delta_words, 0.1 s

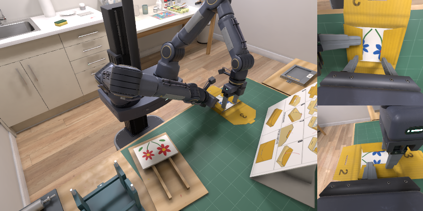R 267 608 705, 67 59 46, 57 0 -82, 0. L 331 611 680, -4 100 -4, 85 5 53, 70. Base. Camera 637, -3 67 74, 100 4 0

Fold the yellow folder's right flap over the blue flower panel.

R down 1 tipaway 0 L left 1 down 4 tipaway 1 tipright 1 open 1 B500500500
